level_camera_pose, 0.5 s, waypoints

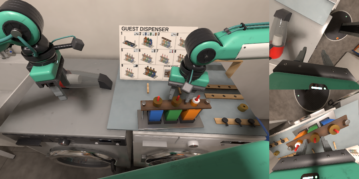R 169 381 288, 0 100 -1, -97 0 25, 50. L -233 317 271, 0 100 0, 22 0 -97, 54. Base. Camera 568, 0 76 65, 100 0 0
R542595322500600499403500525050 L442579318500600500522500403054 B500500500

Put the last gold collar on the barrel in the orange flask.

R559584325500600499402500481050
